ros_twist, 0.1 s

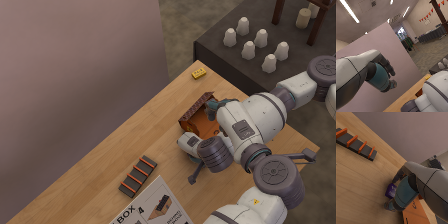R 741 -171 21, -6 -14 -99, 94 -34 -1, 47, tips 21 12 153, 21 104 155, 9 55 93. L 637 -136 422, 48 -27 -83, -72 43 -55, 16, tips 21 -40 154, 30 -76 154, 6 -76 155. Base. Camera 478 259 1192, 32 -40 -86, -85 -51 -8

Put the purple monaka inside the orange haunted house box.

right_twist: {linear: {x: 0.000, y: 0.000, z: 0.000}, angular: {x: 0.00, y: 0.00, z: 0.00}}
right_gripper: {position: 0.046}
right_thumb: {thumb_x: -0.001, thumb_y: 0.031, thumb_z: 0.000}
right_index: {index_x: -0.001, index_y: -0.016, index_z: 0.000}
right_middle: {middle_x: 0.000, middle_y: 0.000, middle_z: 0.000}
left_twist: {linear: {x: 0.000, y: 0.000, z: 0.000}, angular: {x: 0.00, y: 0.00, z: 0.00}}
left_gripper: {position: 0.016}
left_thumb: {thumb_x: 0.000, thumb_y: 0.000, thumb_z: 0.000}
left_index: {index_x: 0.000, index_y: 0.000, index_z: 0.000}
left_middle: {middle_x: 0.000, middle_y: 0.000, middle_z: 0.000}
cmd_vel: {linear: {x: 0.000, y: 0.000}, angular: {z: 0.00}}
